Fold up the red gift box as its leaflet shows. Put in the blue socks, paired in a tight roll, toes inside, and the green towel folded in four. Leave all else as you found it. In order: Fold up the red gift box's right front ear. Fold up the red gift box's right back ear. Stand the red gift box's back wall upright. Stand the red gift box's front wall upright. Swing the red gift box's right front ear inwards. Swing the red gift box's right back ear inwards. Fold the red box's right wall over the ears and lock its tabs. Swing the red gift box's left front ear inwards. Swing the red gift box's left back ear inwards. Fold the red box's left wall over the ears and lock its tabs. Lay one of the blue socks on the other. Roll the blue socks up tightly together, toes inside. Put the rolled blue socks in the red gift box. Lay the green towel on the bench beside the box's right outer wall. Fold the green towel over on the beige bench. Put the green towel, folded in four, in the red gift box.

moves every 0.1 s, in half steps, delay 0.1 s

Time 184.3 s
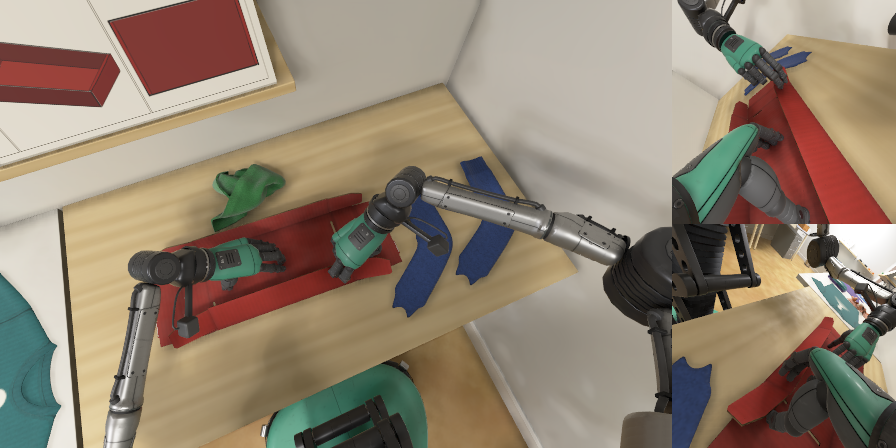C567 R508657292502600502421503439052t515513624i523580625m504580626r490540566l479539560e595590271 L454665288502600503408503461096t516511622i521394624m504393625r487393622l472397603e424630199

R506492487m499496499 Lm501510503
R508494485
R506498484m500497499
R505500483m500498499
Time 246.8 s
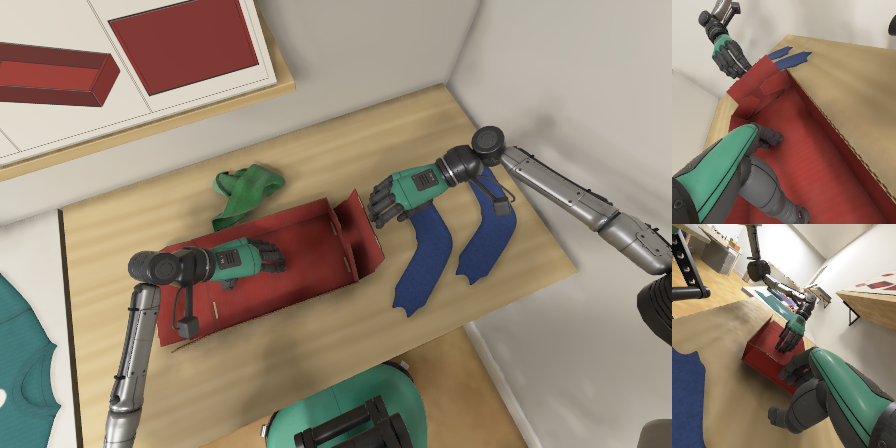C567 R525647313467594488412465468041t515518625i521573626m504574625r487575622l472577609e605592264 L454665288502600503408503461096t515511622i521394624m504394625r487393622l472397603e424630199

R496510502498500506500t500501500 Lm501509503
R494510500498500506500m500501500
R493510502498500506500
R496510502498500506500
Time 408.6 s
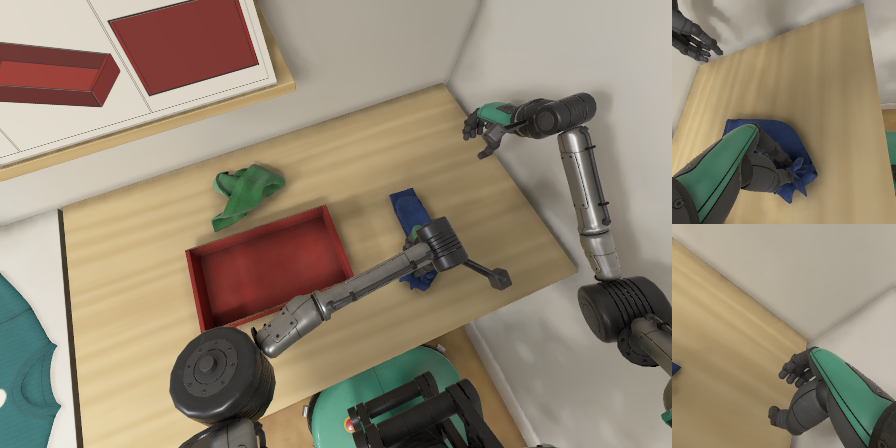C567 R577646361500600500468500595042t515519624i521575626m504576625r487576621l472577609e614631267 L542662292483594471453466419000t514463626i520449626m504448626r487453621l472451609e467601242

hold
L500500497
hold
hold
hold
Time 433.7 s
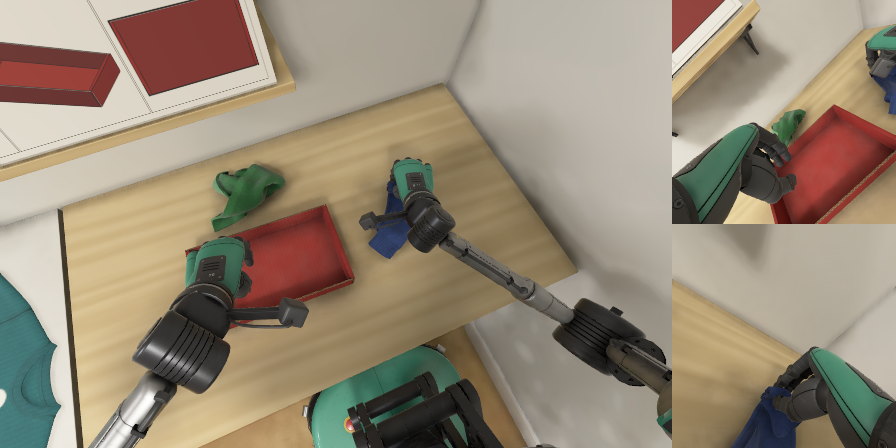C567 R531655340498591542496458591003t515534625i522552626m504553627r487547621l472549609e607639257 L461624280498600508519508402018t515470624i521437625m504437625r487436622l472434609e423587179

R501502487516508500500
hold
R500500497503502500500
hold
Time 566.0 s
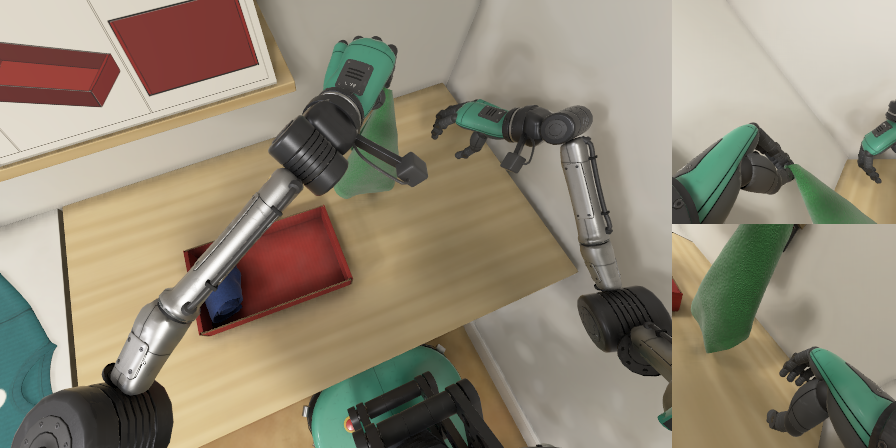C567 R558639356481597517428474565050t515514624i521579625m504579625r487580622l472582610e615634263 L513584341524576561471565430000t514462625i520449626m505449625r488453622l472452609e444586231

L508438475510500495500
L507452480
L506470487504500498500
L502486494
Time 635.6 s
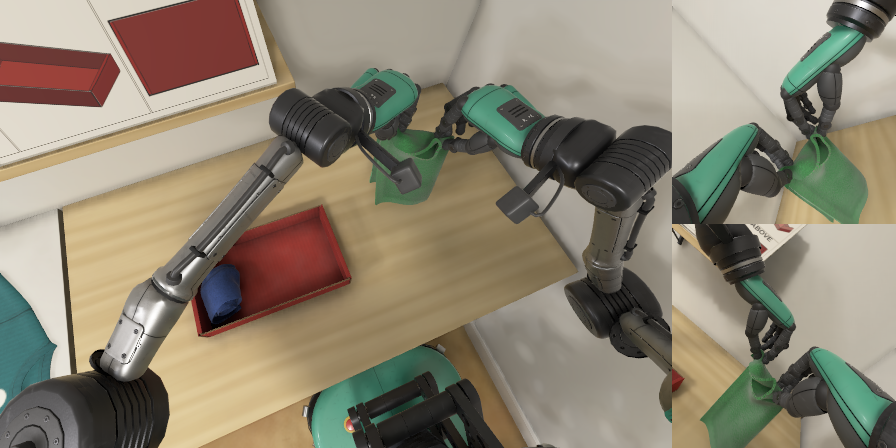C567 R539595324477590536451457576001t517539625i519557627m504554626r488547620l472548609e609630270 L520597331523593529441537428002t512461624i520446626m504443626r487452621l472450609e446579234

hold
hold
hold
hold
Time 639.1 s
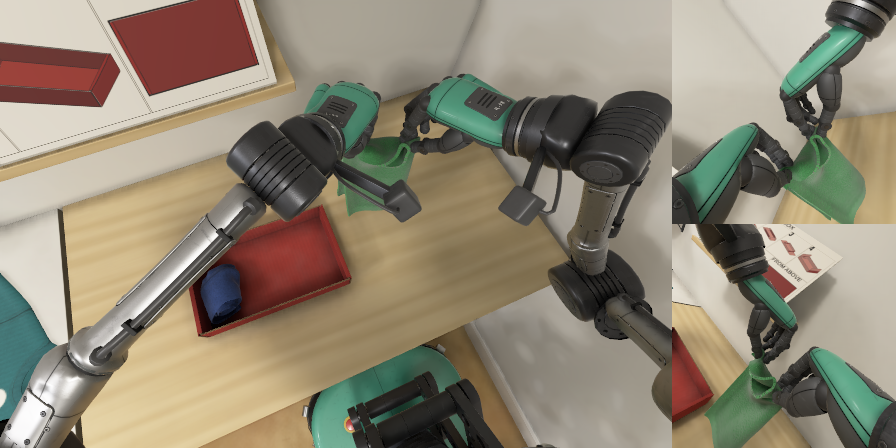C567 R524589318469591527431459559001t517539625i519557627m504553626r488547620l472548609e600625276 L505590319513594532464535413002t511461624i520446626m504443626r487452622l472450609e434573221

R457496476500482500500 L458498463499482502500
R457500473499482502500 L460500460499482502500
R457500470499484502500 L462498459499484502500
R458498469500484500500 L460498457497484500500
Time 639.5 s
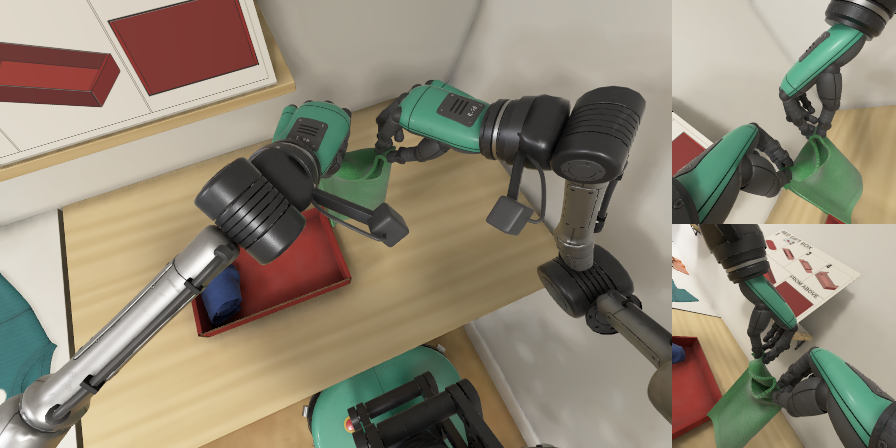C567 R515588313466591522423459550001t518539625i519557627m505553626r488547620l472548609e596624277 L496590311509594533476534409002t511461624i520446626m504443626r487452622l472450609e429573212

R458498469500484500500 L460500457497484500500e483494456
R460500467500484500500 L460500457497484500500e484490454
R461500466500486500500 L462498459497486500500
R459498464502488501500 L463498457496488502500
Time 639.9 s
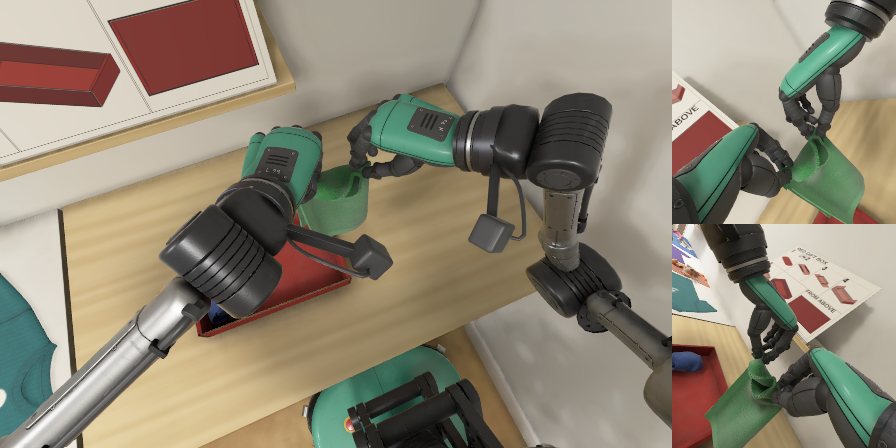C567 R506589306464592518418460541001t518539625i519557627m505553626r488547620l472548609e591624277 L488590302505594532486533407002t511461624i520446626m504443626r487452622l472450609e425572203

R461498466500488503500e488490505 L463498457497490500500
R459498464499490502500e496484510 L462498459497490500500
R459500464500492500500e492482512 L460500460497492500500
R456500462500494500500e492478515 L457502457496494502500
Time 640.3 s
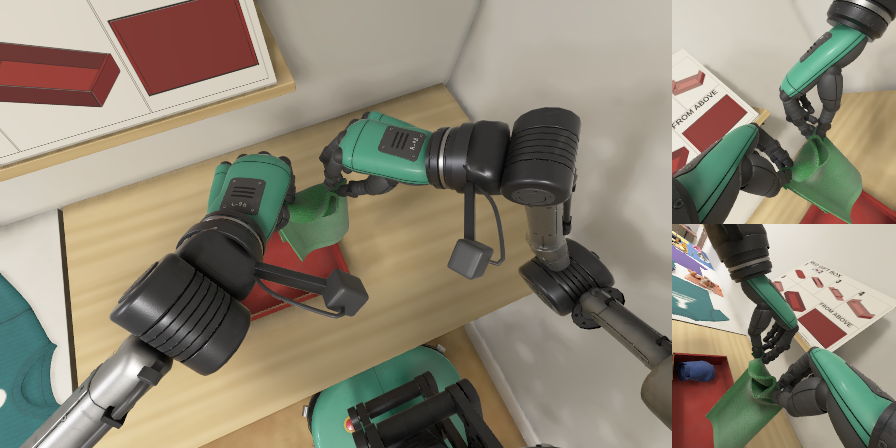C567 R498589299462591515415459534001t518539625i519557627m505553626r488547620l472548609e588622279 L480590294502595531494531405002t511461624i520446626m504443626r487452622l472450609e423572192

R455506458e490480515 L454506455496496502500
R455508458500496500500e491478513 L456506456496496502500
R460514460498496499500e492482512 L462512461496496499500
R474516475e498490506 L474518472496498499500
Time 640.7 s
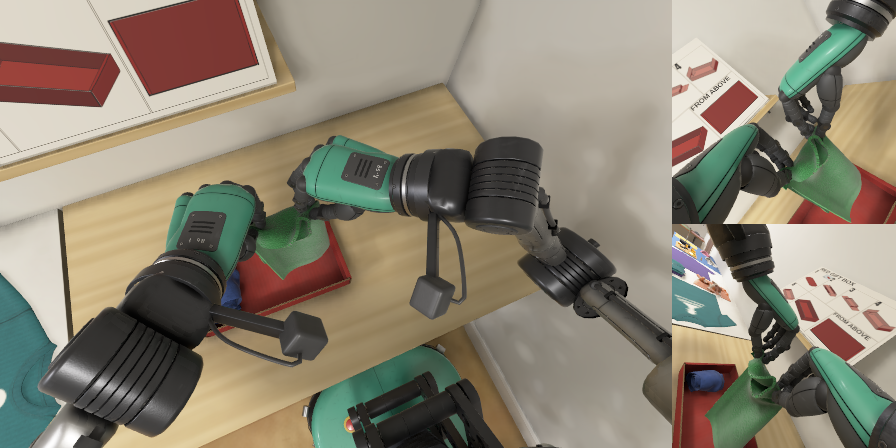C567 R489590291462592514414460531001t518539625i519557627m505553626r488547620l472548609e585618281 L471591285500596529497529404002t511461624i520446626m504443626r487452622l472450609e422572180

R488524487498498499500 L488526484
R495534493 L495534493496500502500
R498542496500500497500 L498540496
R500542497 L500542497497500500500
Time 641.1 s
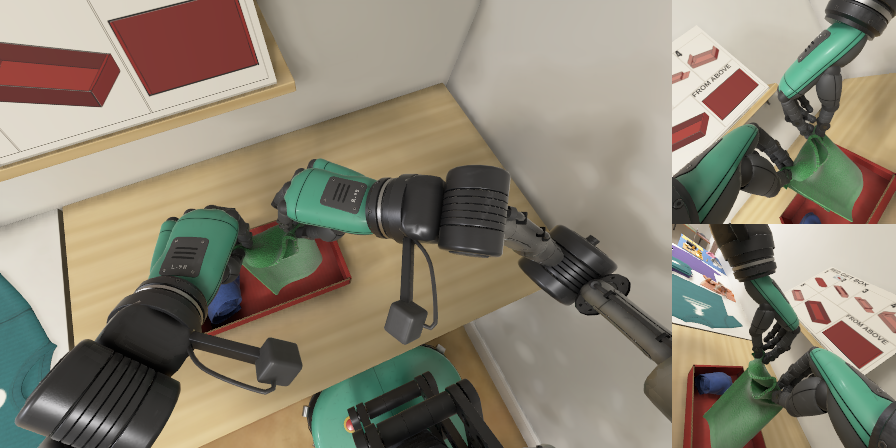C567 R485595287463592513413461530001t518539625i519557627m505553626r488547620l472548609e586618281 L467596281501596527498527404002t511461624i520446626m504443626r487452622l472450609e422573173

R501538498 L500538497
R501530498 L498530499
R501522498 L500520500
R500510500
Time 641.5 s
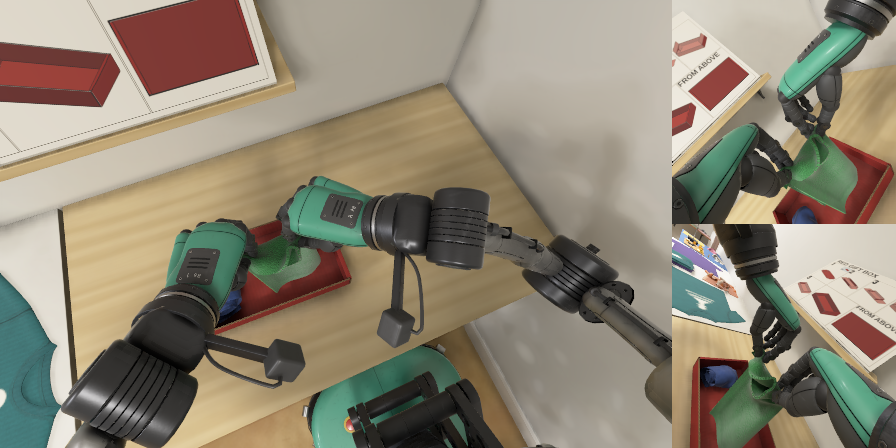C567 R485603286464593513413462530001t518539625i519557627m505553626r488547620l472548609e589621279 L467603280500597526498526403002t511461624i520446626m504443626r487452622l472450609e422575172

L501504498
hold
hold
hold
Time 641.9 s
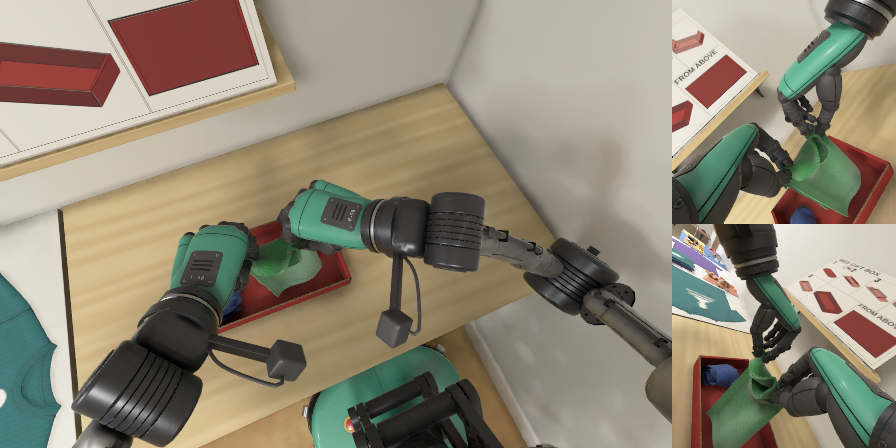C567 R485604286464593513413462530001t518539625i519557627m505553626r488547620l472548609e590622278 L467605280500597526498526403002t511461624i520446626m504443626r487452622l472450609e422575172

hold
hold
hold
hold
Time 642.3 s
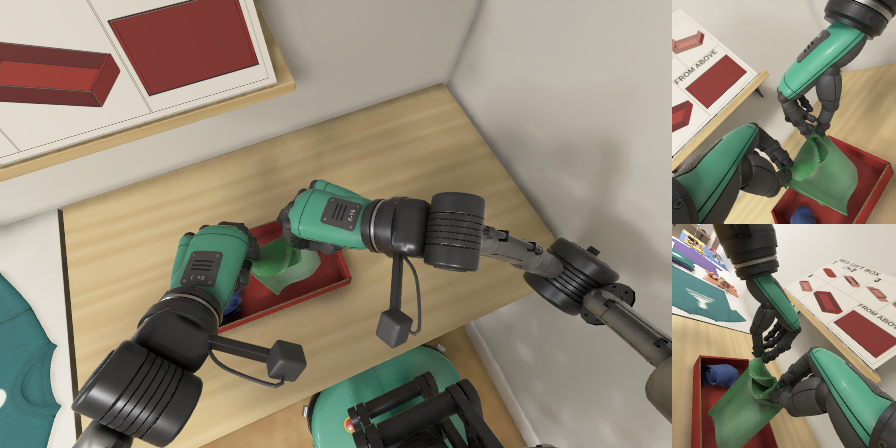C567 R485604286464593513413462530001t518539625i519557627m505553626r488547620l472548609e590622279 L467605280500597526498526403002t511461624i520446626m504443626r487452622l472450609e422575172

hold
hold
hold
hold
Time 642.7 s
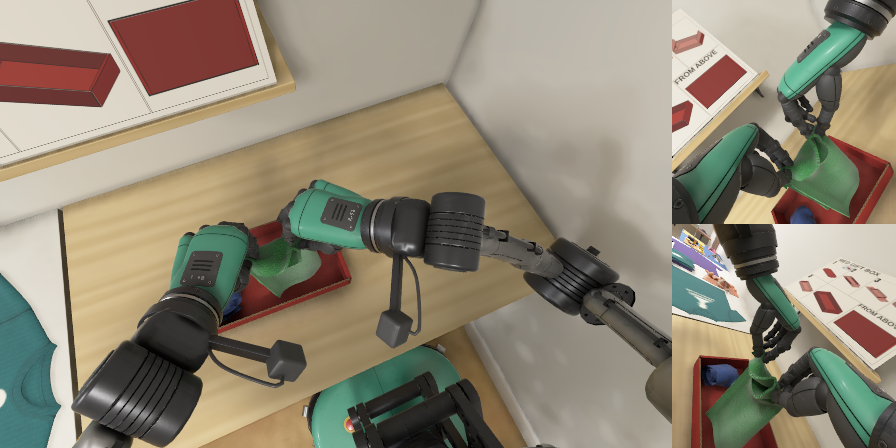C567 R485604286464593513413462530001t518539625i519557627m505553626r488547620l472548609e589622278 L467605280500597526498526403002t511461624i520446626m504443626r487452622l472450609e422575172

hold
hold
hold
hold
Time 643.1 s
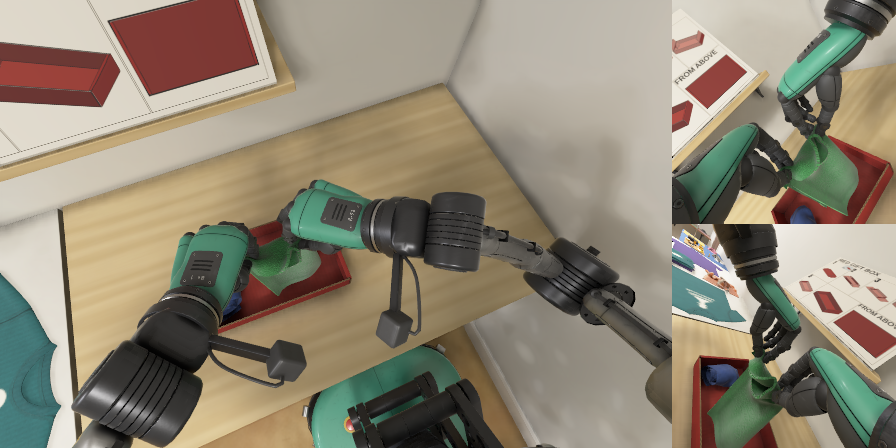C567 R485604286464593513413462530001t518539625i519557627m505553626r488547620l472548609e589622278 L467605280500597526498526403002t511461624i520446626m504443626r487452622l472450609e422575172

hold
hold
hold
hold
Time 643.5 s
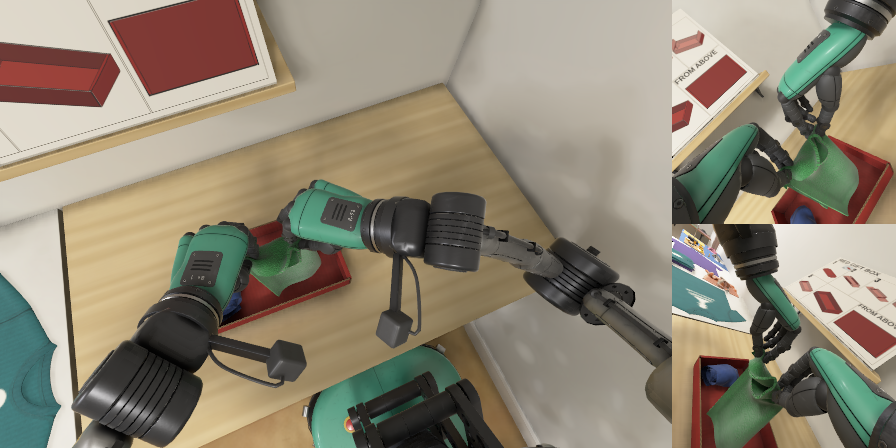C567 R485604286464593513413462530001t518539625i519557627m505553626r488547620l472548609e589622278 L467605280500597526498526403002t511461624i520446626m504443626r487452622l472450609e422575172

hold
R502500494500500497500 L502500494497500500500
R505502488498500496500 L505502488
R507504483498500496500 L507504483494498500500
R508506478497500495500 L510506479492498501500
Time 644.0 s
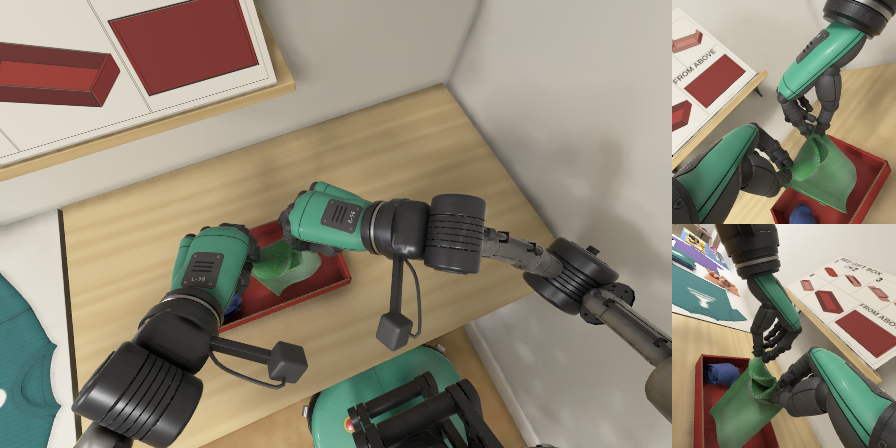C567 R486604285466593512412463531001t518539625i519557627m505553625r488547620l472548609e589622279 L468605279500597525497525403002t511461624i520446626m504443626r487452622l472450609e422575171

R510512474497500492500 L510512477487500499500
R508518473498500490500 L510518477486500501500
R506524481497500492500 L506522484489500501500
R501524496 L504524495t506477491
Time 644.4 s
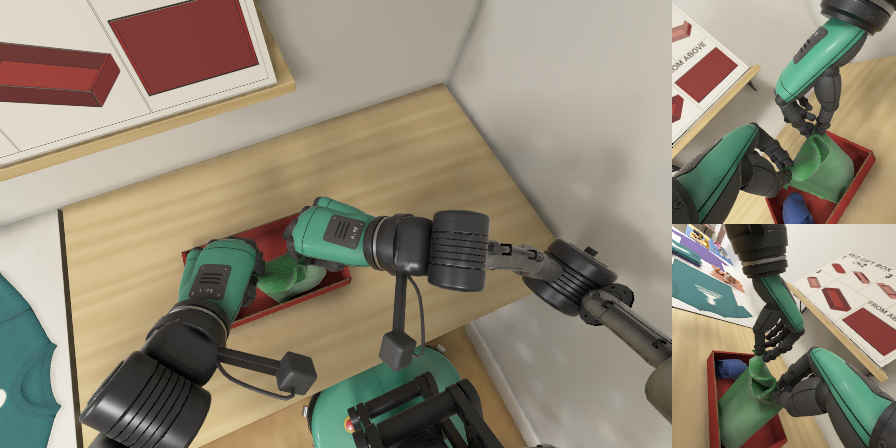C567 R488607281470595511410468531001t518539625i519557627m505553625r488547620l472548609e589622278 L469608274500599517498517402002t511461624i520446626m504443626r487452622l472450609e422575171

R497520513 L495520512
R490516526 L492516525503500500500
R488510532 L488510532506500500500l500501500
R488506535502498501500 L487508533506500500500
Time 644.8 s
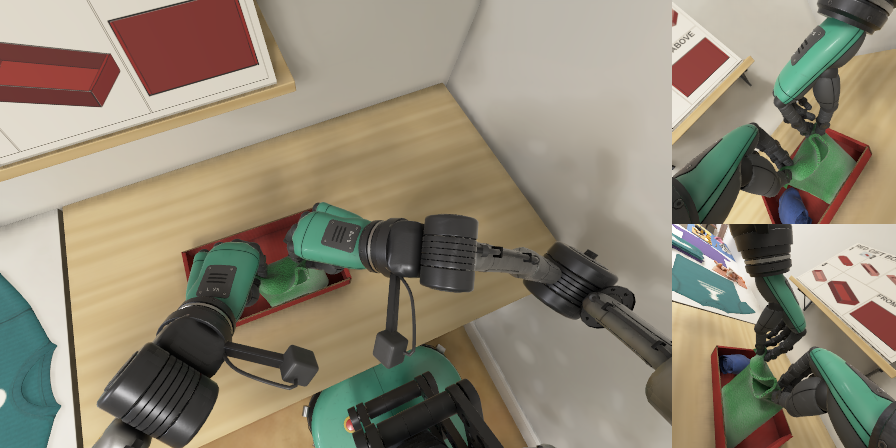C567 R487611282472596510410470532001t518539625i519557627m505552625r488547620l472548609e590624277 L469612276500599515498515401002t511461624i520446626m504443626r487452622l472450609e422576173

R488504535502498504500 L487504533506500500500
R488506535503500505500 L488506532506500500500
R489508533 L488506532507500501500
R489508530502500504500 L488508532507500501500
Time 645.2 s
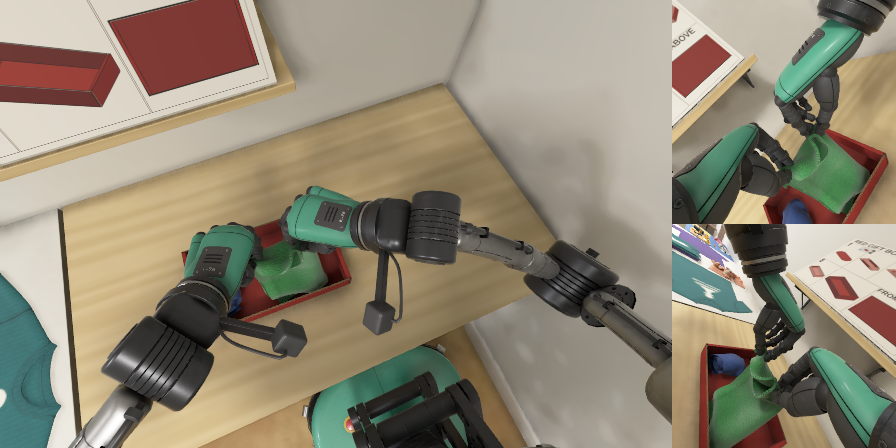C567 R484612289470595510410468531001t518539625i519557627m505552625r488547620l472548609e590623278 L466613283501598519498519402002t511461624i520446626m504443626r487452622l472451609e422577177

R488510532502500504500 L488510532506500500500
R488512532502500504500 L486512531506500500500
R489512530502500504500 L489512530506500500500e500500516
R491514529 L489514528506498500500
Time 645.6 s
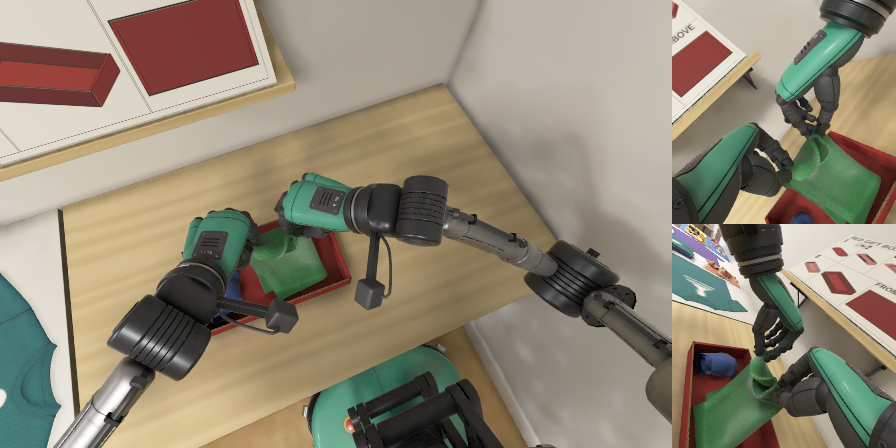C567 R482614296468594511411466531001t518539625i519557627m505552625r488547620l472548609e590623278 L464615290501597523498523403002t511461624i520446626m504443626r487452622l472451609e422579180

R491516529500500503500 L489514528
R490516526 L490518526503500500500
R490518523502500501500 L489520525
R492520522503500503500 L492520522503500500500
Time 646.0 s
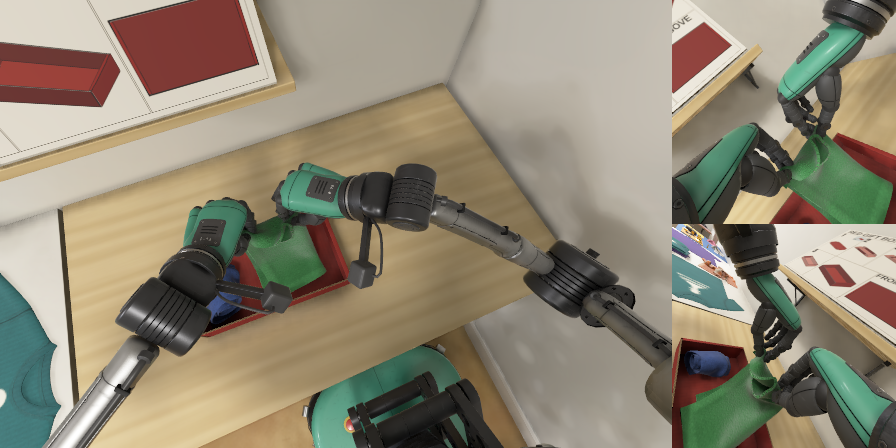C567 R479617302466593511412464530001t518539625i519557627m505552625r488547620l472548609e590623278 L461619296501597525498525403002t511461624i520446626m504443626r487452622l472451609e422579184

R494518519 L493516517
R495516514 L497514513
R498512509 L498512509502500501500
R498508506 L498508506
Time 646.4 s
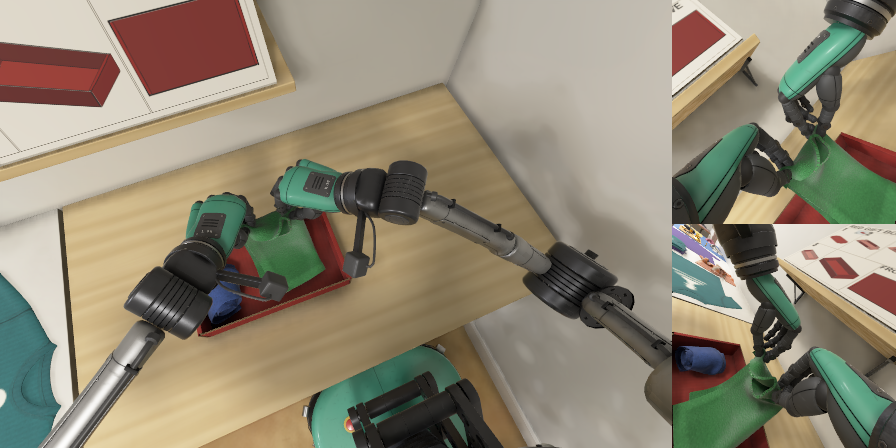C567 R478621306465593513412463530001t518539625i519557627m505553625r488547620l472548609e590624277 L460622299501596526498526404002t511461624i520446626m504443626r487452622l472451609e422581186

R500504503
hold
hold
hold
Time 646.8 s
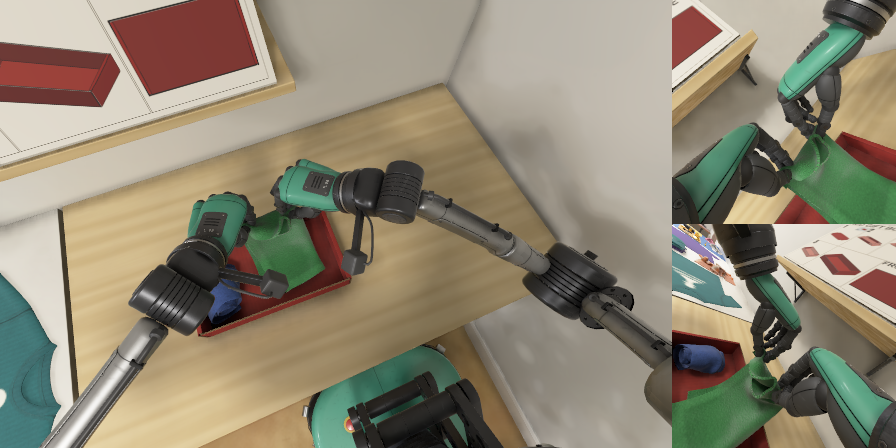C567 R477622307465593513412463530001t518539625i519557627m505553625r488547620l472548609e590624277 L459623300500596527498527404002t511461624i520446626m504443626r487452622l472451609e422581187

L500500500
L500500503
R497500503 L498500506
R495502509 L495502509
R492504515500502500500 L492504515
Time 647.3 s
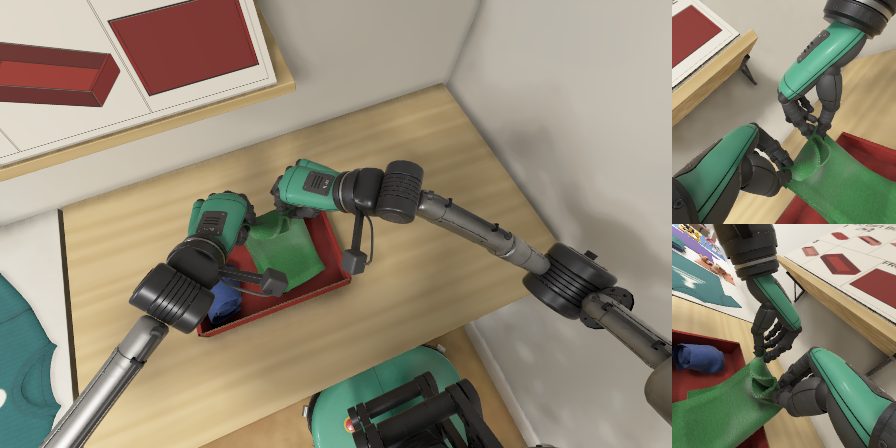C567 R477623307465593513412463530001t518539625i519557627m505553625r488547620l472548609e590624277 L459624301500596527498527404002t511461624i520446626m504443626r487452622l472451609e422581187

R490506518 L490506521500502500500
R487508521 L487510524
R486512522500502500500 L485512527500502500500
R487514521500504500500 L485514524503502500500
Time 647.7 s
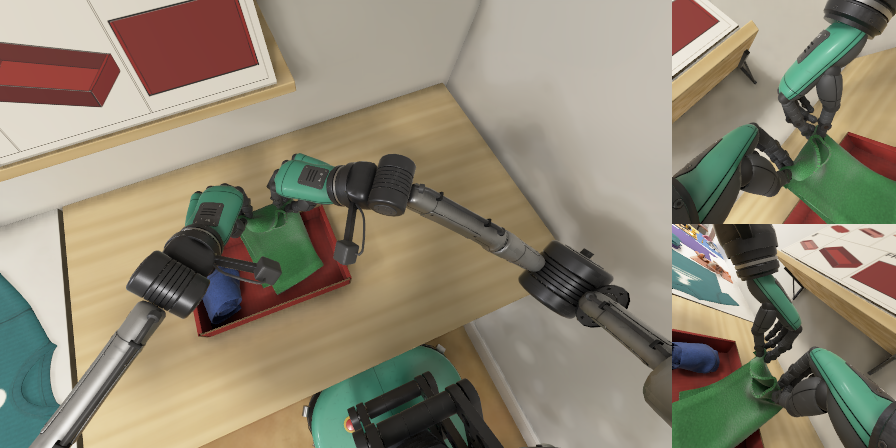C567 R475624311465593513413463531001t518539625i519557627m505553625r488547620l472548609e588623278 L457625305501596527497527404002t511461624i520446626m504443626r487452622l472451609e423582190

R487514518 L486514522503502500500
R491512513 L488514516503502500500
R491512511502502501500 L492510512
R495508509 L493508508
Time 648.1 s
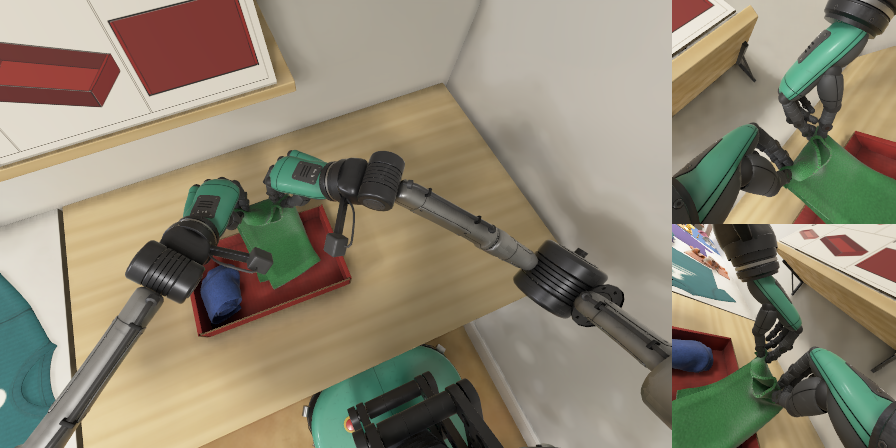C567 R472627315465593513413463533001t518539625i519557627m505553625r488547620l472548609e585623278 L454628310501596528495528404002t511461624i520446626m504443626r487452622l472451609e423584193

R496506505 L496506507502502501500
hold
hold
hold
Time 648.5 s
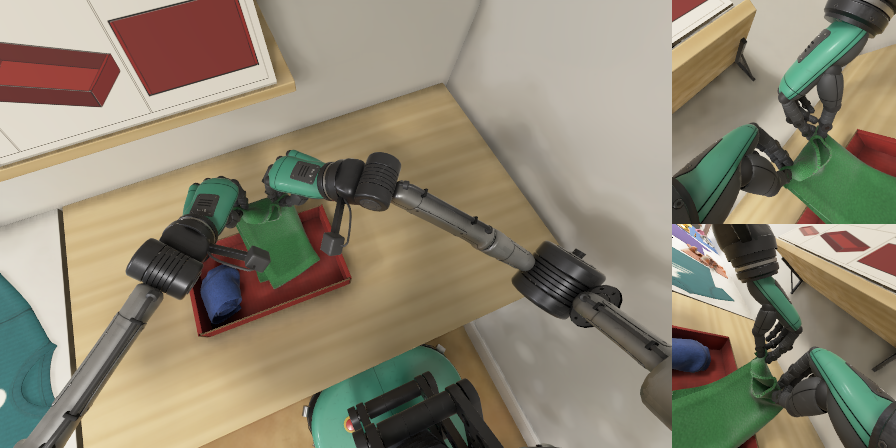C567 R472628316465593514414462533001t518539625i519557627m505553625r488547620l472548609e585623277 L453629311501596529494529404002t511461624i520446626m504443626r487452622l472451609e424584194

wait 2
R503490497 L501488496
R504476495 L504476493500498500500
R506462490500498500500 L506460487
R507452483 L507452483498498499500
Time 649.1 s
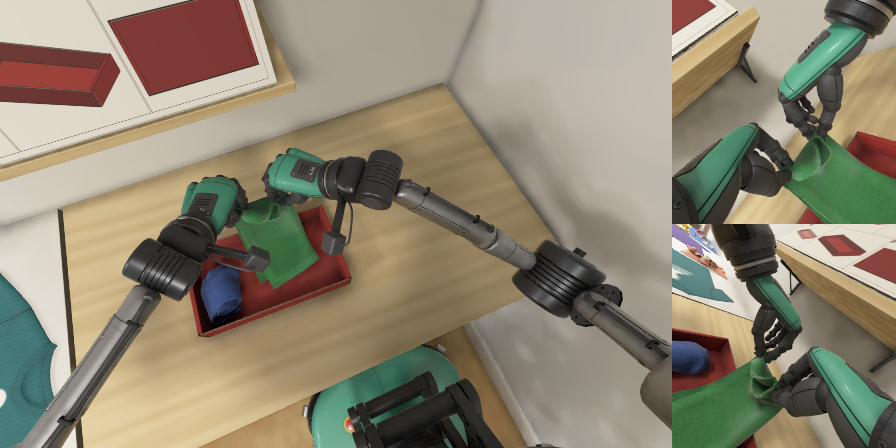C567 R472625315465593514414462533001t518539625i519557627m505553625r488547620l472548609e585622278 L454626310501596529495529404002t511461624i520446626m504443626r487452622l472451609e423583193

R510444477 L510444477e496474486
R511438472498498499500 L512440474497498500500
R512438471 L514438469496498502500
R513438467 L516440466494498500500
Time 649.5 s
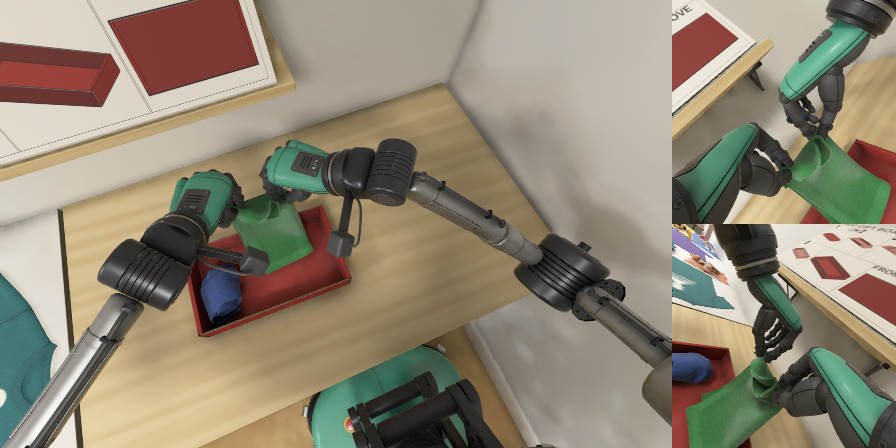C567 R474614310465593513413463532001t518539625i519557627m505553625r488547620l472548609e585620279 L456615305501596528496528404002t511461624i520446626m504443626r487452622l472451609e423579190

R514442462498500496500 L517442462493500499500
R516442461 L517442459493500499500
R516444458498500496500e497472519 L517446456492500501500
R518448455497500495500e506458527 L518450455492500501500
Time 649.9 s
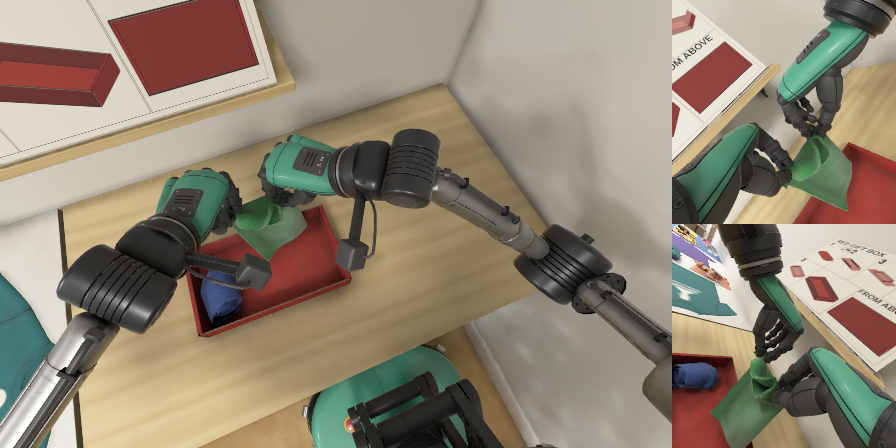C567 R477603302467593513412464532001t518539625i519557627m505553625r488547620l472548609e583616282 L459604297501597523497523403002t511461624i520446626m504443626r487452622l472451609e422576186

R521452452498500493500e503458527 L521452452489502501500
R521454449498500493500 L524454449489500501500
R522464445497500492500 L523464446487500499500
R522470442495498493500 L523472443486500501500
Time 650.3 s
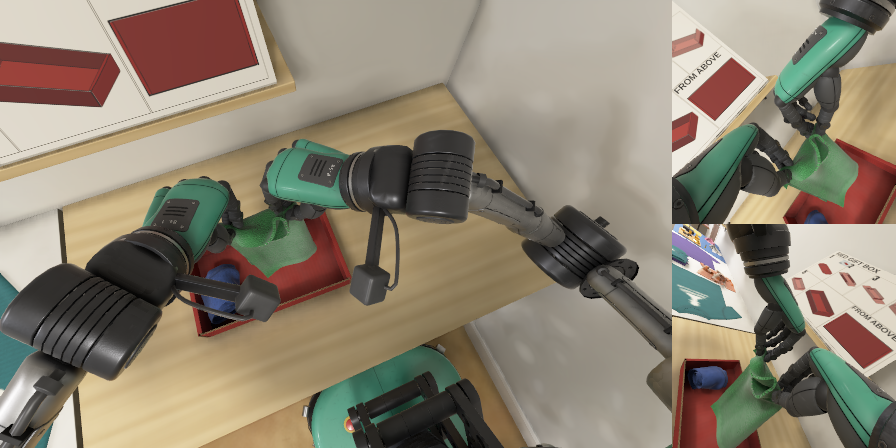C567 R482593292471595511411469533001t518539625i519557627m505552625r488547620l472548609e584609286 L464594287500599517496517401002t511461624i520446626m504443626r487452621l472451609e422572183

R523480440497496492500 L524480439486500501500
R524488439497496492500 L527488439486500501500
R523494440497498492500e501482508 L527494441486500501500
R522500445498500493500e509476514 L523502446486502501500
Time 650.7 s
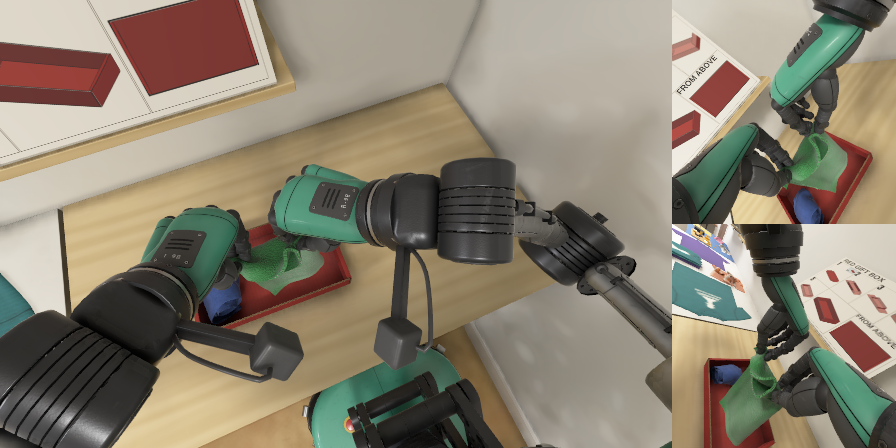C567 R487590280476597509409474532001t518539625i519557627m505552625r488547620l472548609e581607287 L469591274500600508496508400002t511461624i520446626m504443626r487452621l472451609e422570179

R518508455498500493500e508482509 L518510455489502501500
R513514464 L515514465492502501500
R510514474497498497500 L511512475493502499500
R507510483 L509510484
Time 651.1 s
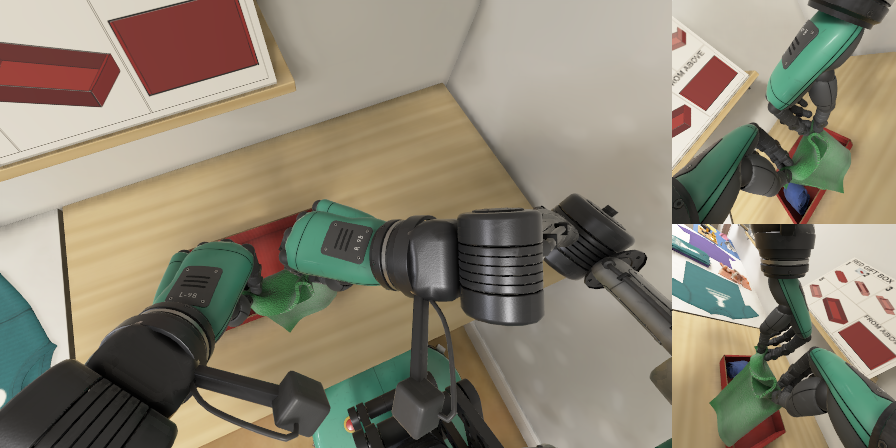C567 R491592271479597508408478532001t518539625i519557627m505552625r488547620l472548609e583604288 L473593265499600501495501400002t511461624i520446626m504443626r487452621l472451609e422570176

R505504491500500497500 L504506493
R501502498500500497500
R500500500
hold
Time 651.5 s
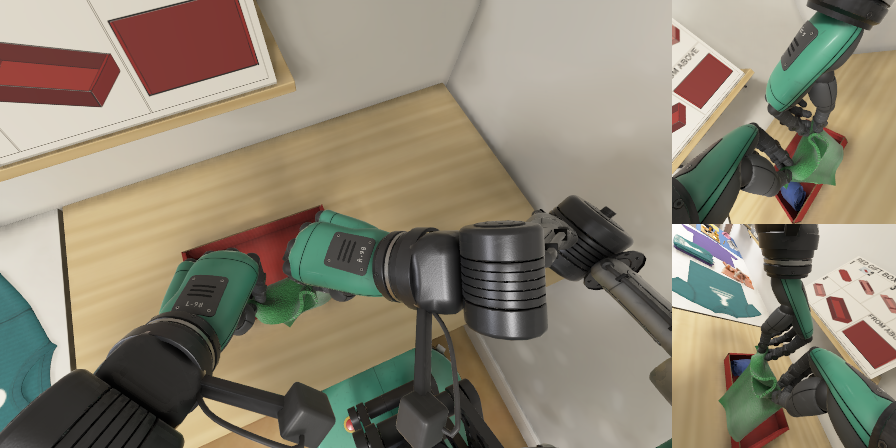C567 R491594270481598507407479532001t518539625i519557627m505552625r488547620l472548609e583605288 L473594264500600500495500400002t511461624i520446626m504443626r487452621l472451609e422570175

hold
hold
hold
hold
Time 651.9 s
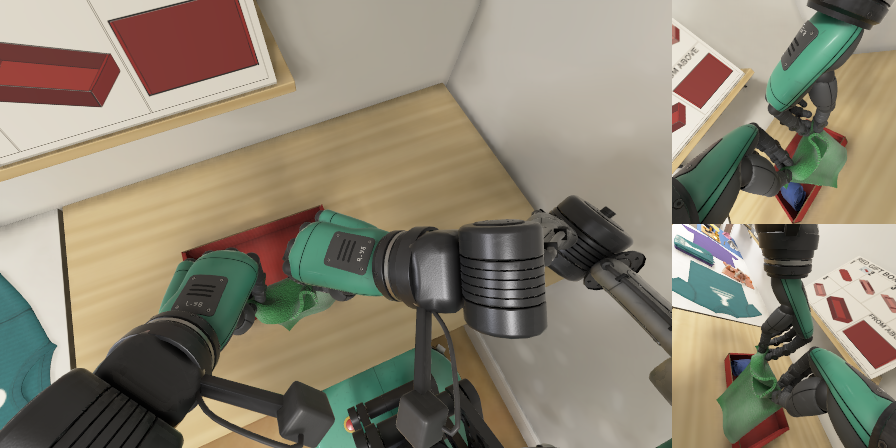C567 R491593270481598507407479532001t518539625i519557627m505552625r488547620l472548609e583605288 L473594264500600500495500400002t511461624i520446626m504443626r487452621l472451609e422570175

hold
hold
hold
hold
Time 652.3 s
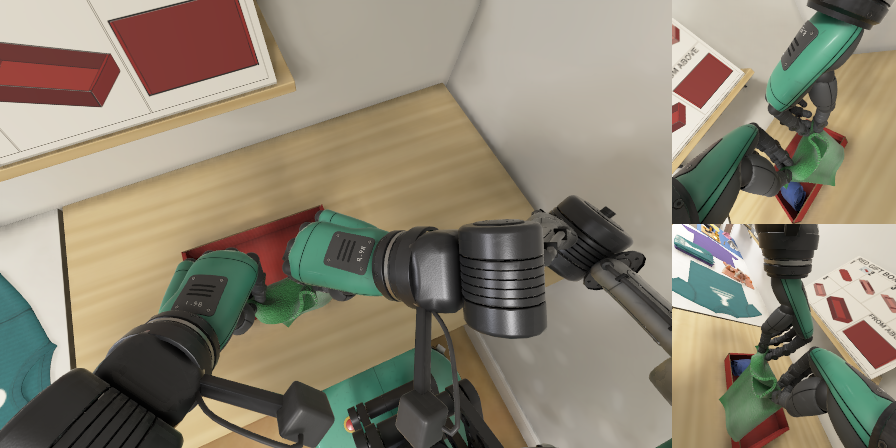C567 R491593270481598507407479532001t518539625i519557627m505552625r488547620l472548609e583605288 L473594264500600500495500400002t511461624i520446626m504443626r487452621l472451609e422570175

hold
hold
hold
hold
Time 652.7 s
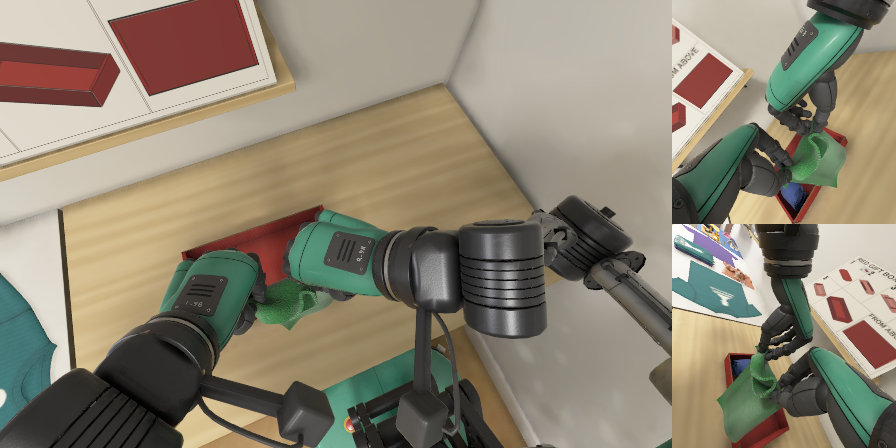C567 R491593270481598507407479532001t518539625i519557627m505552625r488547620l472548609e583605288 L473594264500600500495500400002t511461624i520446626m504443626r487452621l472451609e422570175

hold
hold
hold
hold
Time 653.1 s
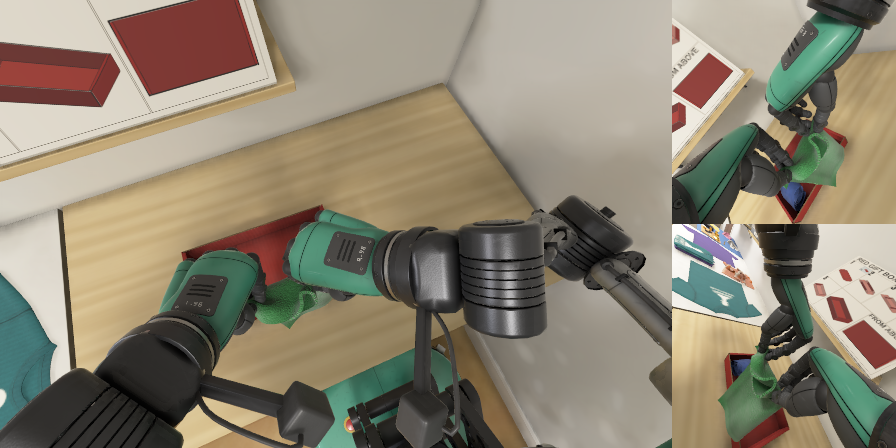C567 R491593270481598507407479532001t518539625i519557627m505552625r488547620l472548609e583605288 L473594264500600500495500400002t511461624i520446626m504443626r487452621l472451609e422570175

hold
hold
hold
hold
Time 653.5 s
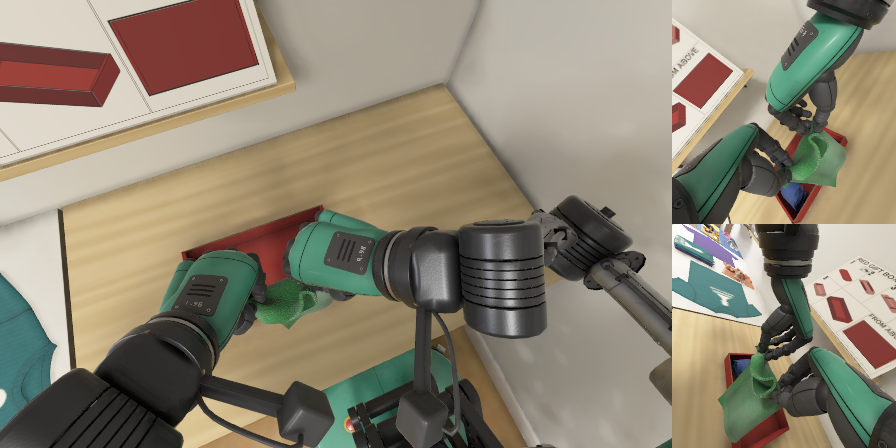C567 R491593270481598507407479532001t518539625i519557627m505552625r488547620l472548609e583605288 L473594264500600500495500400002t511461624i520446626m504443626r487452621l472451609e422570175

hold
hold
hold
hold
